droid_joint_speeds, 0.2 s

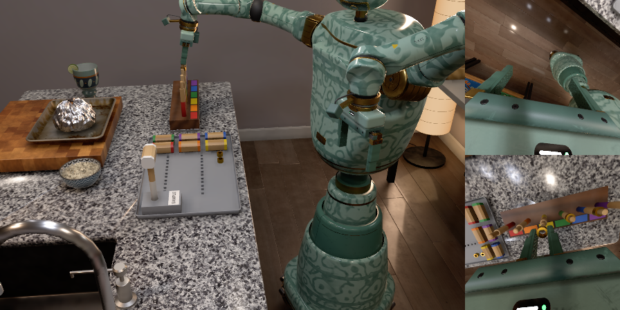R joints 106 76 -90 91 123 -111 66, 473 -503 224, 19 -6 -98, -27 -96 0, 20. L joints 18 135 -13 127 152 -81 42, 297 402 273, 0 0 -100, 0 -100 0, 110. Torso joints 386. Base. Camera 870 1189 837, -28 -81 -52, -94 34 -2

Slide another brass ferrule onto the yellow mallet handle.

[-0.14, 0.00, -0.01, -0.02, -0.15, 0.22, -0.12, 1.00, 0.02, 0.00, -0.02, 0.01, 0.00, 0.00, 0.00, 0.00, 0.000, 0.000, 0.000, 0.00]
